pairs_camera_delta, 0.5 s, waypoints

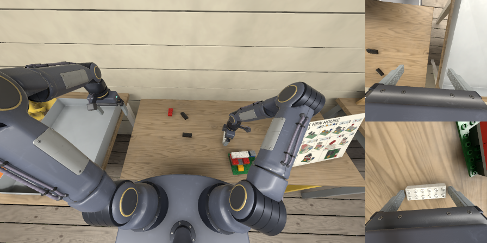R 290 99 910, 0 55 83, -28 80 -53, 110. L -333 -45 661, 0 55 83, -100 -2 1, 110. Base. Camera 835, 0 -55 -83

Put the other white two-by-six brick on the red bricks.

R: position x=+0 y=+1 z=+1 grip=-40 | L: position x=+0 y=+0 z=+0 | base forward=+0 left=+0 turn_left=+0.0
